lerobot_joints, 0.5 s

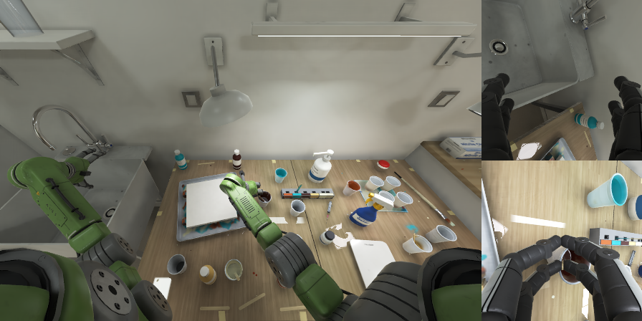R joints -32 -9 70 25 -6 -99 145, 552 -80 101, 38 -47 -80, 8 -84 53, 0, tips 18 -7 146, 18 6 146, -18 8 146, -18 -7 146. L joints 50 1 67 51 45 -92 149, 536 625 311, 64 30 -71, 77 -29 57, 126, tips 18 74 147, 18 -74 147, -18 -74 147, -18 74 147. Torso joints 739. Base. Head 0 48. Camera 112 2 834, 67 0 -74, 0 -100 0
{"right_j1.pos": -31.7, "right_j2.pos": -8.5, "right_j3.pos": 69.7, "right_j4.pos": 25.2, "right_j5.pos": -6.3, "right_j6.pos": -99.3, "right_j7.pos": 144.9, "right_grip.pos": 0, "right_thumb_x.pos": 18.4, "right_thumb_y.pos": -6.7, "right_thumb_z.pos": 146.1, "right_index_x.pos": 18.4, "right_index_y.pos": 5.9, "right_index_z.pos": 146.4, "right_middle_x.pos": -18.4, "right_middle_y.pos": 8.0, "right_middle_z.pos": 146.2, "right_ring_x.pos": -18.4, "right_ring_y.pos": -6.6, "right_ring_z.pos": 146.0, "left_j1.pos": 50.0, "left_j2.pos": 0.9, "left_j3.pos": 66.8, "left_j4.pos": 50.7, "left_j5.pos": 44.9, "left_j6.pos": -91.7, "left_j7.pos": 148.9, "left_grip.pos": 100, "left_thumb_x.pos": 18.4, "left_thumb_y.pos": 74.0, "left_thumb_z.pos": 146.6, "left_index_x.pos": 18.4, "left_index_y.pos": -74.1, "left_index_z.pos": 146.5, "left_middle_x.pos": -18.4, "left_middle_y.pos": -74.1, "left_middle_z.pos": 146.5, "left_ring_x.pos": -18.4, "left_ring_y.pos": 74.1, "left_ring_z.pos": 146.5, "t1.pos": 739.2, "forward.pos": 0.0, "left.pos": 0.0, "turn_left.pos": 0.0, "pan.pos": 0.0, "tilt.pos": 48.0}

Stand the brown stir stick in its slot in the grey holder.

{"right_j1.pos": -31.3, "right_j2.pos": -12.1, "right_j3.pos": 79.8, "right_j4.pos": 27.8, "right_j5.pos": -0.8, "right_j6.pos": -109.2, "right_j7.pos": 142.7, "right_grip.pos": 0, "right_thumb_x.pos": 18.4, "right_thumb_y.pos": -4.6, "right_thumb_z.pos": 144.1, "right_index_x.pos": 18.4, "right_index_y.pos": 1.2, "right_index_z.pos": 144.2, "right_middle_x.pos": -18.4, "right_middle_y.pos": 3.6, "right_middle_z.pos": 144.2, "right_ring_x.pos": -18.4, "right_ring_y.pos": -2.2, "right_ring_z.pos": 144.0, "left_j1.pos": 50.0, "left_j2.pos": 0.9, "left_j3.pos": 66.8, "left_j4.pos": 50.7, "left_j5.pos": 44.9, "left_j6.pos": -91.7, "left_j7.pos": 148.9, "left_grip.pos": 100, "left_thumb_x.pos": 18.4, "left_thumb_y.pos": 74.0, "left_thumb_z.pos": 146.6, "left_index_x.pos": 18.4, "left_index_y.pos": -74.1, "left_index_z.pos": 146.5, "left_middle_x.pos": -18.4, "left_middle_y.pos": -74.1, "left_middle_z.pos": 146.5, "left_ring_x.pos": -18.4, "left_ring_y.pos": 74.1, "left_ring_z.pos": 146.5, "t1.pos": 739.2, "forward.pos": 0.1, "left.pos": 0.1, "turn_left.pos": 0.0, "pan.pos": 0.0, "tilt.pos": 48.0}
